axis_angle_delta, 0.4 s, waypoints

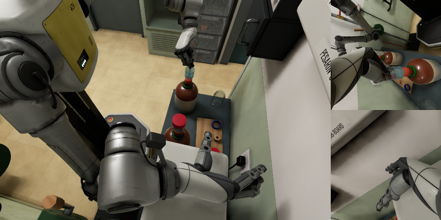R 557 -375 1127, 63 68 -37, 73 -69 -3, 104, tips 9 -10 133, 25 112 135, 7 113 135, -11 113 131. L 521 62 978, 43 -32 -84, 67 74 7, 0, tips 17 -41 135, 19 -52 135, 7 -47 74, -11 -45 66. Base. Camera 417 -483 1474, -1 53 -85, 100 0 -2

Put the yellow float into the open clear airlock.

right position: -0.2 0.0 0.1; rotation: -0.10 -0.98 -0.16 0.1
left position: -0.2 0.1 0.6; rotation: -0.64 0.74 -0.22 0.2; thumb: 0.1 -0.8 -0.2; index: 0.0 0.2 0.0; middle: 0.0 0.0 0.4; ring: 0.0 0.1 0.3
base: 0.0 0.0 0.0
